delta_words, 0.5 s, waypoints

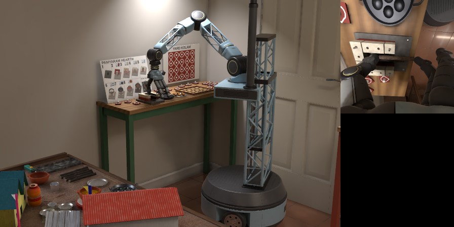R -108 709 3256, 0 100 0, 70 0 -71, 95, tips 0 -62 176, 30 105 171, 0 57 178, -30 106 171. Base. Camera 770, 0 25 97, 100 0 0

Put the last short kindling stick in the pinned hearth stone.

R right 2 down 15 away 1 cw 1 close 15t500504500i500500500m500494500r500500500 B500500500
